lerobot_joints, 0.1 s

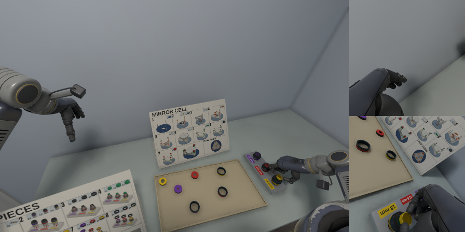R joints 97 55 -71 59 87 -78 -80, 355 -567 70, 0 0 -100, 85 53 0, 10, tips 18 28 106, 18 63 108, 7 44 68, -10 41 60, -21 40 55. L joints 39 77 -52 92 51 -98 34, 568 209 365, 0 0 -100, -100 0 0, 96, tips 15 12 123, 21 -106 124, 4 -106 125, -13 -107 122, -28 -104 102. Torso joints 684. Base. Camera 117 -22 716, 76 -19 -63, -24 -97 0
{"right_j1.pos": 96.9, "right_j2.pos": 54.6, "right_j3.pos": -70.6, "right_j4.pos": 59.2, "right_j5.pos": 86.8, "right_j6.pos": -77.6, "right_j7.pos": -80.1, "right_grip.pos": 10, "right_thumb_x.pos": 17.6, "right_thumb_y.pos": 28.2, "right_thumb_z.pos": 106.3, "right_index_x.pos": 17.7, "right_index_y.pos": 62.8, "right_index_z.pos": 107.8, "right_middle_x.pos": 6.6, "right_middle_y.pos": 43.6, "right_middle_z.pos": 68.2, "right_ring_x.pos": -9.6, "right_ring_y.pos": 40.8, "right_ring_z.pos": 60.5, "right_little_x.pos": -21.2, "right_little_y.pos": 39.8, "right_little_z.pos": 54.9, "left_j1.pos": 38.6, "left_j2.pos": 77.3, "left_j3.pos": -52.0, "left_j4.pos": 92.1, "left_j5.pos": 50.6, "left_j6.pos": -98.3, "left_j7.pos": 34.1, "left_grip.pos": 100, "left_thumb_x.pos": 15.1, "left_thumb_y.pos": 12.0, "left_thumb_z.pos": 123.1, "left_index_x.pos": 21.1, "left_index_y.pos": -105.7, "left_index_z.pos": 124.2, "left_middle_x.pos": 4.0, "left_middle_y.pos": -106.2, "left_middle_z.pos": 125.3, "left_ring_x.pos": -12.5, "left_ring_y.pos": -106.9, "left_ring_z.pos": 121.5, "left_little_x.pos": -28.1, "left_little_y.pos": -104.4, "left_little_z.pos": 102.2, "t1.pos": 683.7, "forward.pos": 0.0, "left.pos": 0.0, "turn_left.pos": 0.0}

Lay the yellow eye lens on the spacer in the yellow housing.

{"right_j1.pos": 96.8, "right_j2.pos": 54.3, "right_j3.pos": -70.7, "right_j4.pos": 58.9, "right_j5.pos": 86.7, "right_j6.pos": -77.3, "right_j7.pos": -80.4, "right_grip.pos": 8, "right_thumb_x.pos": 17.5, "right_thumb_y.pos": 29.3, "right_thumb_z.pos": 105.3, "right_index_x.pos": 18.9, "right_index_y.pos": 59.2, "right_index_z.pos": 106.6, "right_middle_x.pos": 6.6, "right_middle_y.pos": 43.7, "right_middle_z.pos": 68.7, "right_ring_x.pos": -9.7, "right_ring_y.pos": 41.1, "right_ring_z.pos": 60.3, "right_little_x.pos": -20.9, "right_little_y.pos": 39.8, "right_little_z.pos": 55.0, "left_j1.pos": 38.6, "left_j2.pos": 77.3, "left_j3.pos": -52.0, "left_j4.pos": 92.1, "left_j5.pos": 50.6, "left_j6.pos": -98.3, "left_j7.pos": 34.1, "left_grip.pos": 100, "left_thumb_x.pos": 15.1, "left_thumb_y.pos": 12.0, "left_thumb_z.pos": 123.1, "left_index_x.pos": 21.1, "left_index_y.pos": -105.7, "left_index_z.pos": 124.2, "left_middle_x.pos": 4.0, "left_middle_y.pos": -106.2, "left_middle_z.pos": 125.3, "left_ring_x.pos": -12.5, "left_ring_y.pos": -106.9, "left_ring_z.pos": 121.5, "left_little_x.pos": -28.1, "left_little_y.pos": -104.4, "left_little_z.pos": 102.2, "t1.pos": 683.7, "forward.pos": 0.0, "left.pos": 0.1, "turn_left.pos": 0.0}
